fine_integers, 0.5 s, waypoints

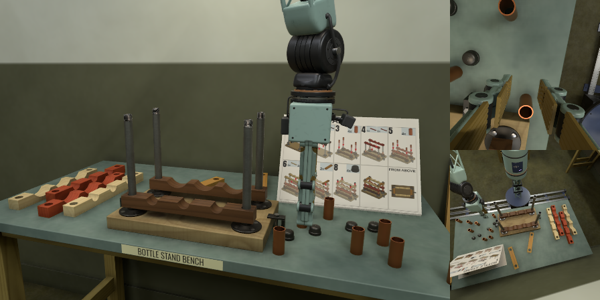R 649 -412 110, 0 0 -100, -100 0 0, 43. Base. Camera -90 -447 412, 93 28 -23, 29 -96 0
64868,-41181,11050,-22244,22179,-47,4295,0,0,0

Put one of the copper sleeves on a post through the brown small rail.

64071,-36400,13582,-22228,22184,-45,4295,3,20,-1
